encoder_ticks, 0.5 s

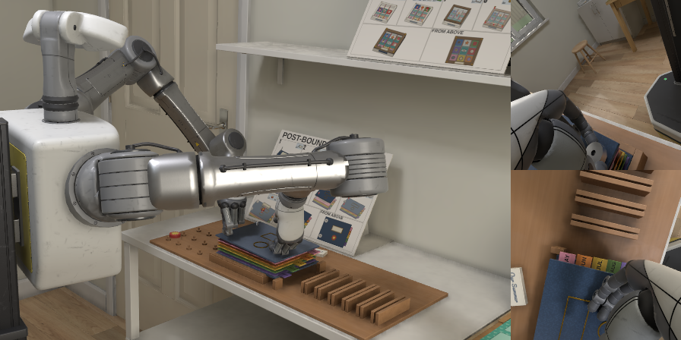R joints 87 43 -91 92 -78 46 -17, 603 60 118, 19 88 -44, -10 -43 -90, 38, tips 14 23 134, 25 78 136, 7 75 134, -11 79 131. L joints 104 60 -137 100 -11 43 62, 529 188 86, 0 0 -100, 37 93 0, 10, tips 17 -32 122, 18 -68 123, 7 -49 68, -11 -47 60. Torso joints 672. Base. Camera -328 -1236 697, 53 81 -26, 84 -54 3
3035,2536,1009,3092,1161,2566,1856,38,14,23,134,25,78,136,7,75,134,-11,79,131,3230,2733,490,3190,1926,2534,2757,10,17,-32,122,18,-68,123,7,-49,68,-11,-47,60,672,0,0,2048

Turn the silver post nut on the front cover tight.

3029,2535,1008,3092,1157,2559,1854,45,14,23,134,25,78,136,6,91,137,-11,79,132,3168,2583,650,2986,1616,2968,2421,0,18,-40,120,19,-61,120,7,-49,68,-11,-46,60,672,0,0,2048
